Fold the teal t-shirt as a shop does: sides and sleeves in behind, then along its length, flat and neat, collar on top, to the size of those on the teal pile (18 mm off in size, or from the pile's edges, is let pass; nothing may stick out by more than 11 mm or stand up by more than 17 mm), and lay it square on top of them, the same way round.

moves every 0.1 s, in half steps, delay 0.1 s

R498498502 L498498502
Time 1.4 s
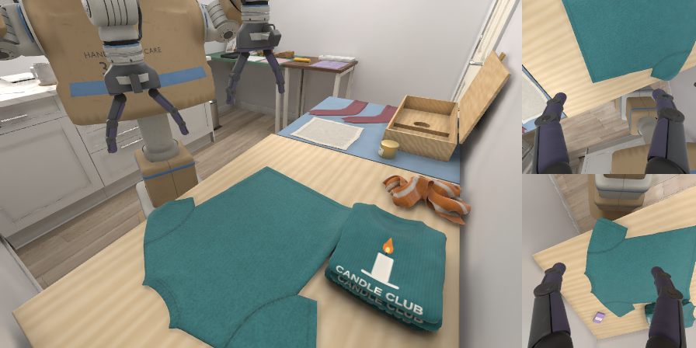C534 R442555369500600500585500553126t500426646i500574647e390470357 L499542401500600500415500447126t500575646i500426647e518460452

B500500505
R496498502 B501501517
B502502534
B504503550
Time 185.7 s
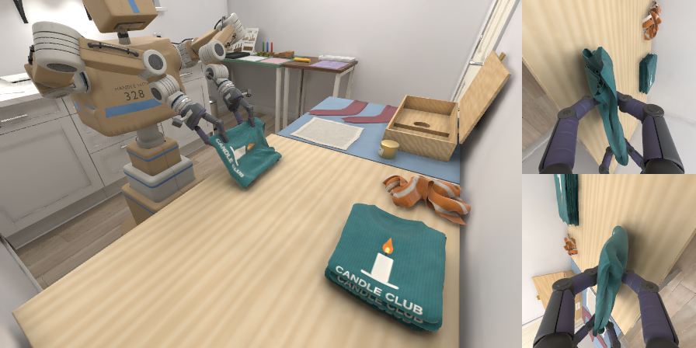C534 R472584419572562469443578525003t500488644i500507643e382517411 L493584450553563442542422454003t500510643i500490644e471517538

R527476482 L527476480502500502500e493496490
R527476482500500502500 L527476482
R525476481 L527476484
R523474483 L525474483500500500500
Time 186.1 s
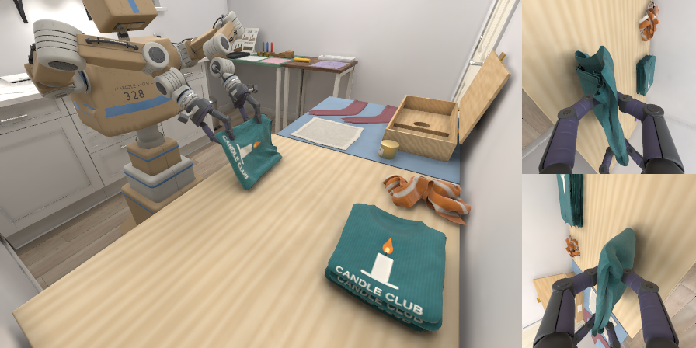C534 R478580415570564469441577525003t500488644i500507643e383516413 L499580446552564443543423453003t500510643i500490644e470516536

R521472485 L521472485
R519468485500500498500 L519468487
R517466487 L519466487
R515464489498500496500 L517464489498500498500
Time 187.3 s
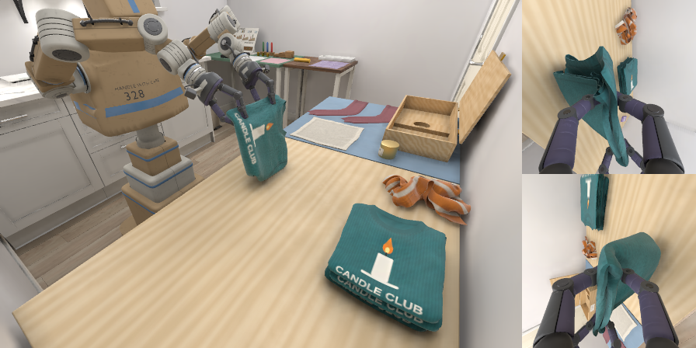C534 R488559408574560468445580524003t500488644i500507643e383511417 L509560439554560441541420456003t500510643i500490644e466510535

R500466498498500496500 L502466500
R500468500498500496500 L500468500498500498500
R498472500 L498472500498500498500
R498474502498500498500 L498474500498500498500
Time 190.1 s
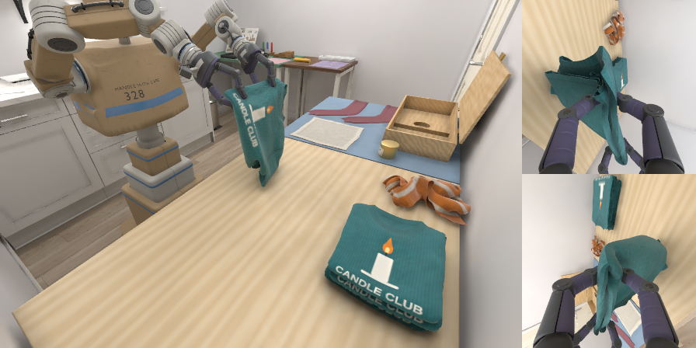C534 R487548409575557468448582523003t500488644i500507643e381506418 L508548440555557440539418458003t500510643i500490644e464506537

R471498522506500506500 L473498522506500508500e493486510
R466498528508500508500e492484508 L466498528506500508500
R462498530507502510500e490482507 L462498532505500510500
R458498534507500510500 L460498536507500512500
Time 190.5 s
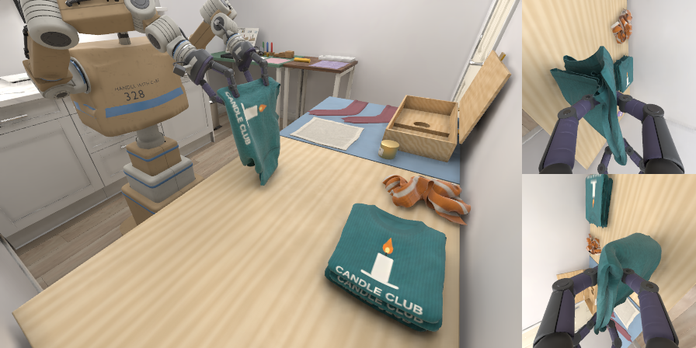C534 R480548414572563470443578527003t500488644i500507643e378503419 L502549445552563442544422455003t500510643i500490644e463502540

R456498533509500511500 L458498536507500512500
R456502533509500513500 L456500535507500512500
R456502535509500513500 L456500537509500513500
R458502536509500513500 L458500538509500513500
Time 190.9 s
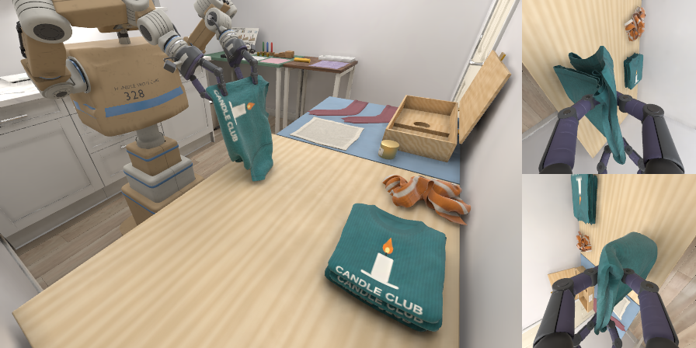C534 R472549421567570475438572531003t500488644i500507643e375500418 L493549452546570445551429452003t500509643i500490644e463499545

R458502536509500513500 L458500536509500513500
R458500536509500513500 L458502536509500513500
R458502534509502513500 L458502534509500513500t500480489
R458502534509500513500e489484509 L460502536507498512500
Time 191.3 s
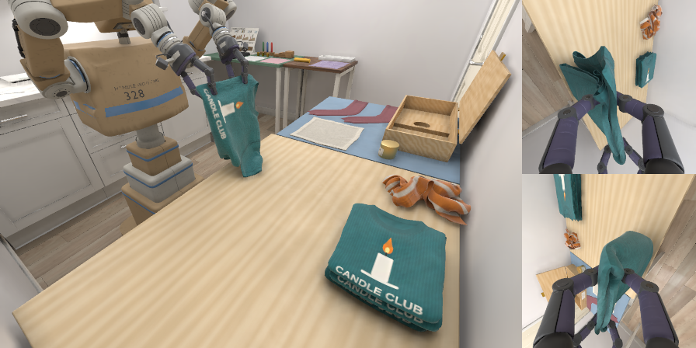C534 R463550428561576479432564536003t500488644i500507643e373498419 L485550460539577449556436447003t500509643i500490644e463497548

R458504534509500513500e485480513 L460502536507498514500e491488513
R458506534509500513500e489486509 L458504534509500515500i500532480e487482515
R460508534509500513500e496492506 L460506534509500513500e491486513
R462512532509500513500e496492506 L462512532509500513500
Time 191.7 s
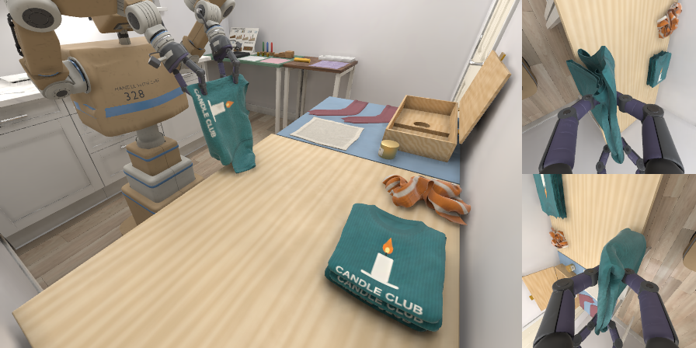C534 R455552436554583484427555540003t500488644i500507643e370494421 L476551467532583454562445445003t500509643i500490644e461493552

R462516532509500513500e494490506 L462518532509500513500
R460520534509500515500i500470481e496496502 L460522534509502515500
R460524534509500515500e500502498 L460524534509500515500
R460530534511500515500 L462528532509500513500
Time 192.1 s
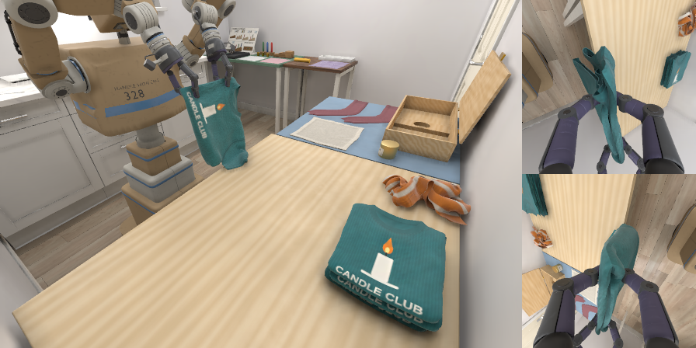C534 R447557442546588490422546543003t500488644i500507643e369493421 L468556474524588459567455441003t500509643i500490644e462494555

R462532532511500513500 L462530532511500513500
R462534530509500513500t500522488 L462534532511500515500
R462534532509500513500 L462536532509500515500
R464536530509500515500 L464536530509500513500
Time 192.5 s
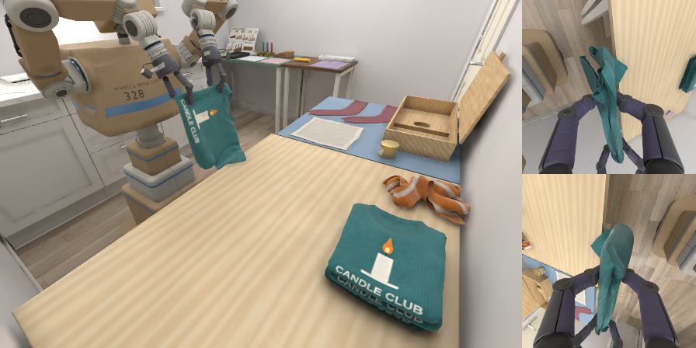C534 R439564449538592496419536546003t500488644i500508643e370495419 L461564480516593466571465439003t500509643i500490644e465496556

R466536528509500513500 L466536530509500513500t500480489
R472530524507500510500 L470530524507500510500
R475526521505500510500 L475526521508502508500
R479522517506500508500 L481522517506502506500
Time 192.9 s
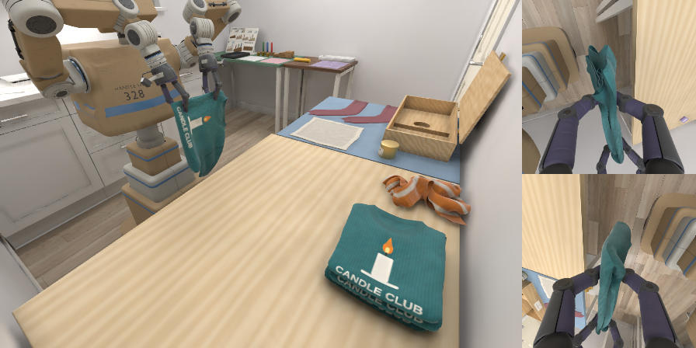C534 R433571454530595501416526548003t500489644i500508644e372498418 L454571485509595471573474437003t500509643i500490644e467499556

R483518513506500506500 L483518513506500506500
R489510509 L487510509
R492504506 L492504506502500504500
R494502504500498502500 L496500504
